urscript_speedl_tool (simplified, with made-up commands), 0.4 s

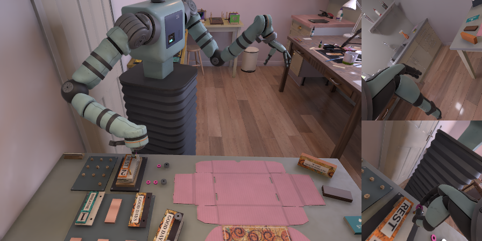R -205 627 683, -21 98 1, 6 0 100, 4, tips 15 26 90, 15 50 92, 6 36 55. L 457 403 1060, 0 100 0, -92 0 40, 81, tips 13 10 103, 18 -89 104, 3 -90 105. Base. Camera 1519, -1 57 82, 100 3 0

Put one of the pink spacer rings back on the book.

right: speedl(in_tool([-0.006, -0.001, 0.027, 0.00, 0.00, 0.00]), a=5)
right: rq_move(255)
right: set_thumb([0.000, 0.000, 0.000])
right: set_index([0.000, 0.000, 0.000])
right: set_middle([0.000, 0.000, 0.000])
left: speedl(in_tool([0.000, 0.000, 0.000, 0.00, 0.00, 0.00]), a=5)
left: rq_move(0)
left: set_thumb([0.000, 0.000, 0.000])
left: set_index([0.000, 0.000, 0.000])
left: set_middle([0.000, 0.000, 0.000])
set_base([0.000, 0.000, 0.000])
